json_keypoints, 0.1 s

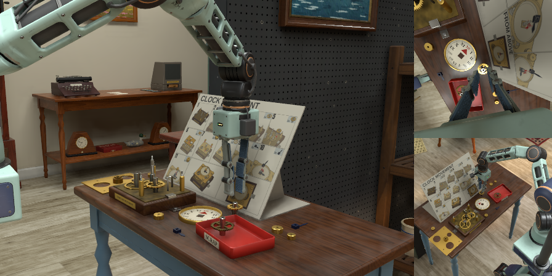R 589 -43 83, 1 1 -100, 100 8 1, 23. Base. Camera -32 -847 395, 55 81 -19, 83 -56 1
{"arm": {"points": [588.3, -43.9, 203.4, 567.6, -44.7, 83.2, 610.6, -41.4, 83.5]}, "base": [0.0, 0.0, 0.000]}

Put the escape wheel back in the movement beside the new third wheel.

{"arm": {"points": [587.5, -43.4, 193.4, 567.6, -44.7, 73.1, 610.6, -41.4, 73.7]}, "base": [-0.1, 0.0, 0.000]}
